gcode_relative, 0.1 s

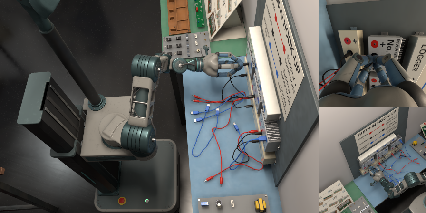R 606 264 183, 98 6 -17, 17 -70 70, 0, tips 0 -8 158, 7 0 158, 0 10 158, -10 0 158. Base. Camera 469 -580 1377, -15 48 -87, 99 3 -16

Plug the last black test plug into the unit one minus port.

G91 G1 X1.2 Y-0.6 Z0.3
